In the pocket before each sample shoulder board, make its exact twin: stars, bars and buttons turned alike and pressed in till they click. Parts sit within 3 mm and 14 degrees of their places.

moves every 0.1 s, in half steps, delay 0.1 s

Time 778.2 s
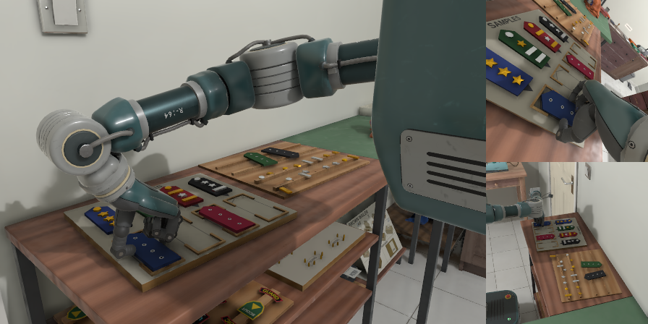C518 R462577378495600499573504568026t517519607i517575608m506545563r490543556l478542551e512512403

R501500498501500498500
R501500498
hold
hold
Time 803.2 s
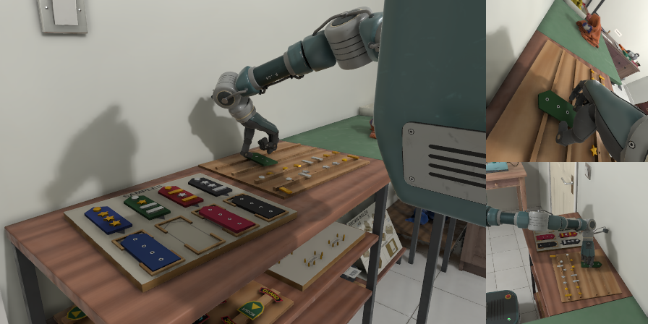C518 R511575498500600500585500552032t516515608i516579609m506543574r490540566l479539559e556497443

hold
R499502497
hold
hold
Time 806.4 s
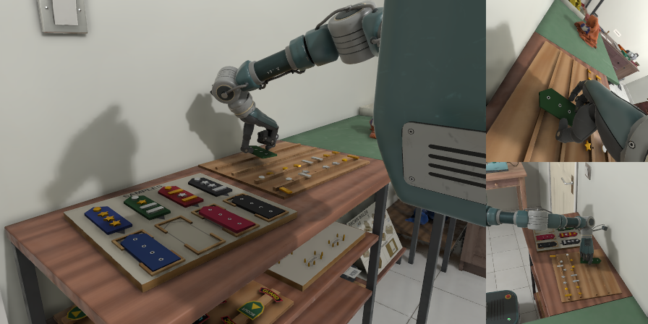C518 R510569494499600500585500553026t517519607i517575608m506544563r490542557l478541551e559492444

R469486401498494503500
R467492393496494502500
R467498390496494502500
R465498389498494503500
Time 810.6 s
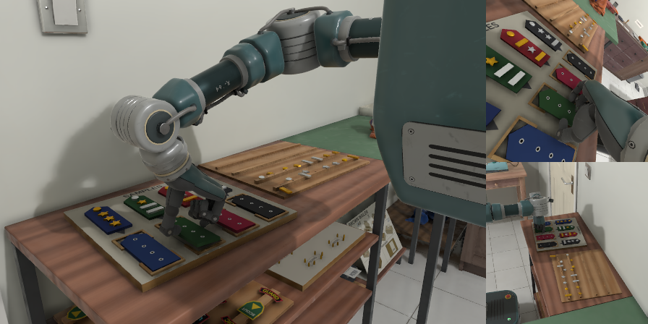C518 R477575390488599495571512570026t517519607i517575608m506545563r490543556l478541551e524498421

R507502497504500498500e502512501
R505502496506500494500e494524491
R503504495509500489500e490524487
R501504494509500489500e485520482
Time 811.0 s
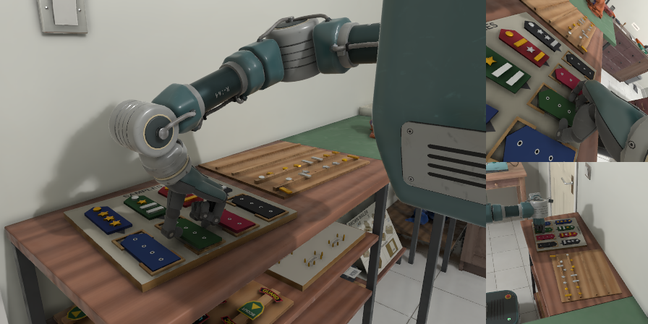C518 R478576390491600498571508570026t517519607i517575608m506545563r490543556l478541551e524502421

R501504494510500492500e487522483
R499504494506500494500e495520490
Re499522494
hold
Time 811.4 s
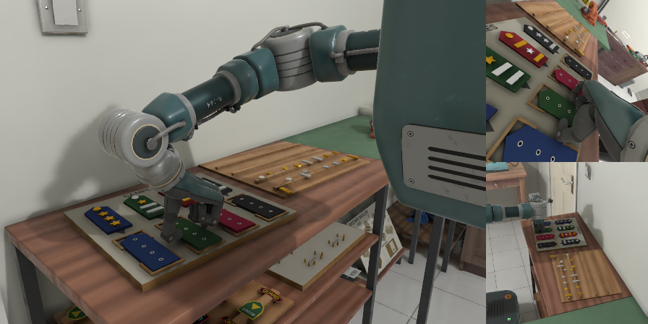C518 R478577390497600503571500570026t517519607i517575608m506545563r490543556l478541551e522505418

hold
hold
R499496497498500508500e512508512
R498490499493502515500e520494524
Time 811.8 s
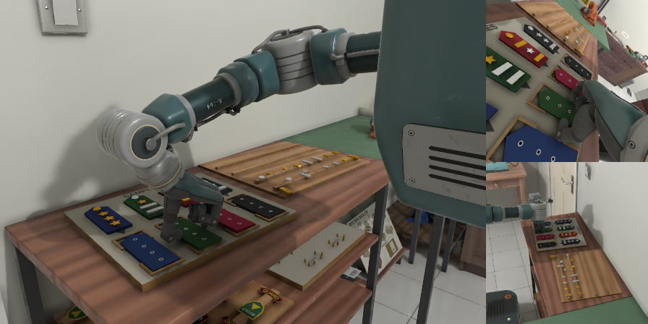C518 R478577390496600503571501570026t517519607i517575608m506545563r490543556l478541551e522507418

R499490502492502516500e519484523
R499494502492500514500e515482518
R501500498
R501504498
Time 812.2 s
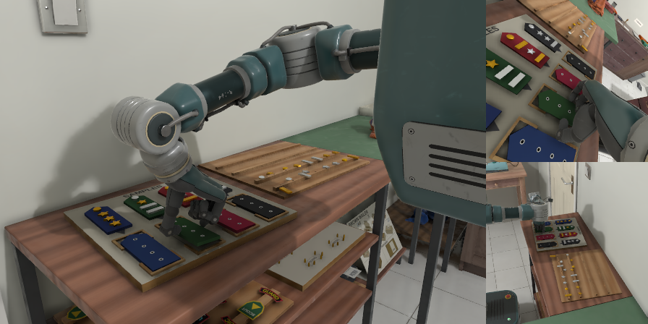C518 R477575390486599497571512569026t516519607i517575608m506545563r490543556l478541551e525505422

R504504498
R507504497501500498500
R507502497506500494500
R502504497509500489500e484514481
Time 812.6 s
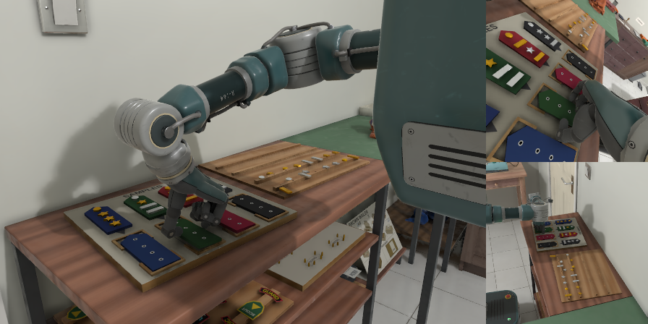C518 R478576390486599498571511569026t517519607i517575608m506545563r490543556l478541551e526505422

R500504496509500489500
R499504494508500491500e489520484
R498504496506500494500e492524486
Re500520496
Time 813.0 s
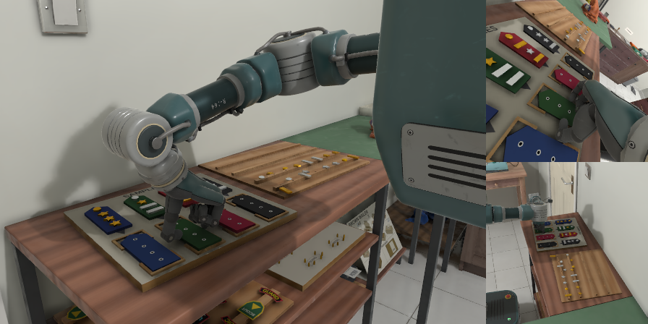C518 R478577390494600504571502570026t517519607i517575608m506545563r490543556l478541551e523508419

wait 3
Rt500507498i501492498
Rt500503499i500497499
Rt500499500i500501500
R501498498t499499500
Rt499498501i500503500
Rt499497501i499504501m500499503r500498502l500499501
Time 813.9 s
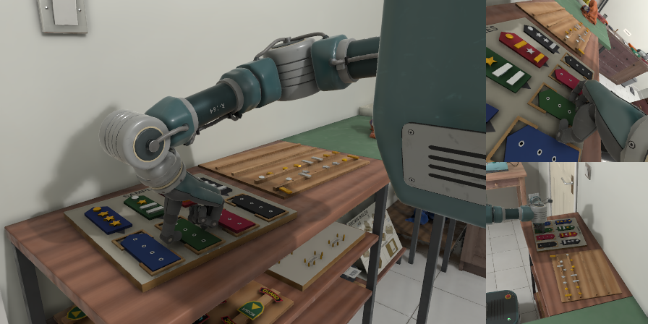C518 R478577390494600504572501570028t516518607i517576608m506545563r490543556l478541551e523510418

Rt500497501m500499507r500499504l500499503
Rm500499509r500497505l501497504
Rr500499506l501499506
Rm500500504
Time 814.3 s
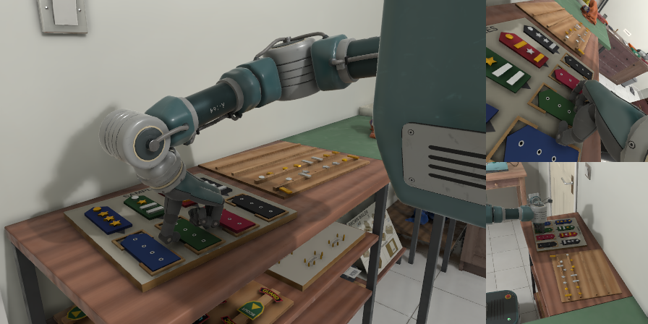C518 R478577390494600504572501570031t516515608i516579609m506543571r490540560l479539554e523510418

Rm500500503r500500504l500500502
R501498498l500500502
R501494498r500500502
R501488498
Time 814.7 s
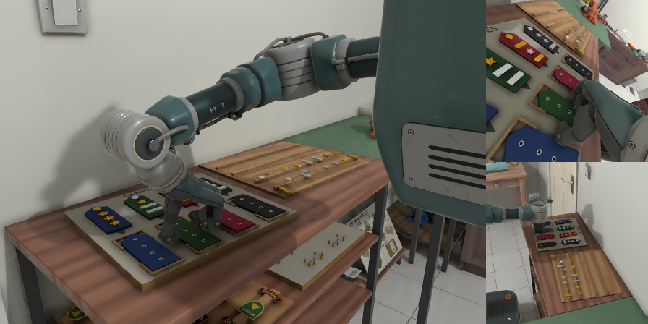C518 R478577390494600504572501570032t516515608i516579609m506543574r490540565l479539558e523510418

R501482498
R501476498
R501476498
R501486498
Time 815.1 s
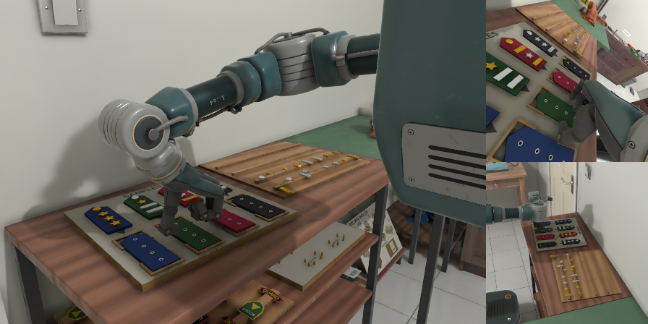C518 R478573390494600504572501570032t516515608i516579609m506543574r490540566l479539559e523508419

hold
hold
R510498511i500499500
R523500524499500497500t500501499i500499499e519482523
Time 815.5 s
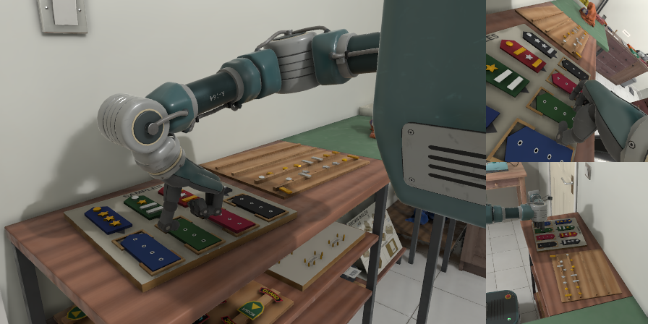C518 R478572390494600504572501570032t516515608i516579609m506543574r490540566l479539559e523507419

R542500547496502495500e529452537
R556500562495502492500e538432545
R555498560495502492500
R541500544
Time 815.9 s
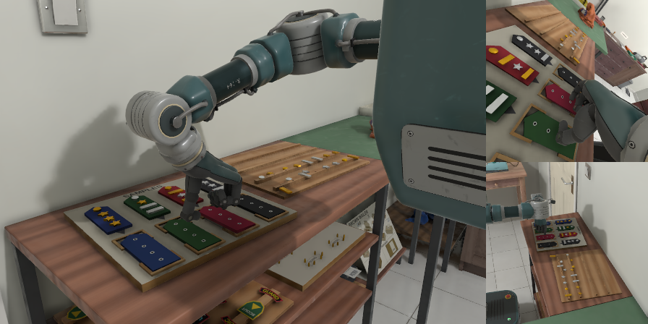C518 R487572401498600502572500569030t516516607i516578608m506543574r490540566l479539559e529499426

R521500523498500496500
R507500507e503480502
hold
hold
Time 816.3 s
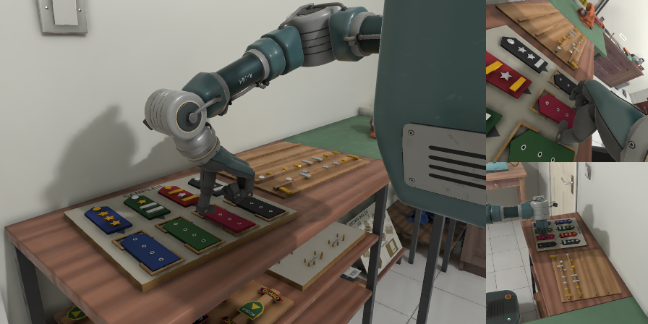C518 R491572405500600500572500569030t516516607i516578608m506543574r490540566l479539559e534495430

hold
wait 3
R499504497
R497510498500496500500
R497518498
